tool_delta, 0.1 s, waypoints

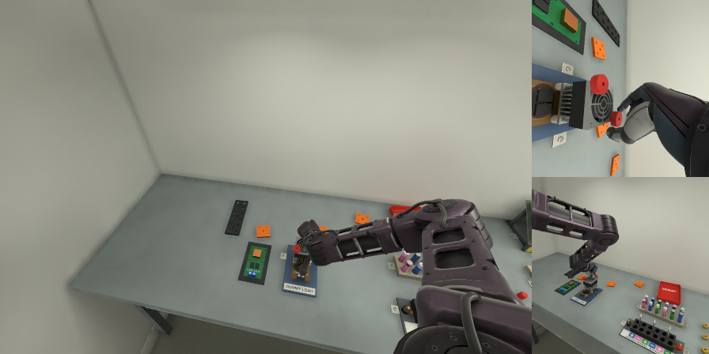R 155 651 430, 47 83 31, -54 -1 84, 19, tips 13 18 104, 13 61 105, 5 37 62, -8 33 55, -18 32 50. Base. Camera 758, 0 66 75, 100 0 0

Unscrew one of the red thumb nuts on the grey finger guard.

R498499500524543556499t500500500i500500500m500501500r500500500l500500500 B500500500
